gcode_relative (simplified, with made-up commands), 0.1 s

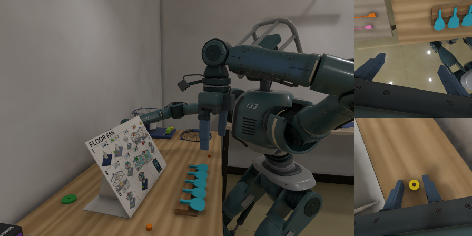R 677 -300 29, 38 42 -82, 74 -68 0, 40. L 380 291 330, 0 -1 -100, -71 -71 0, 110. Base. Camera 598 775 507, -24 -94 -23, -97 24 0

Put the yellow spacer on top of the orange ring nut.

T1 G91 G1 X-0.1 Y0.1 Z-2.3
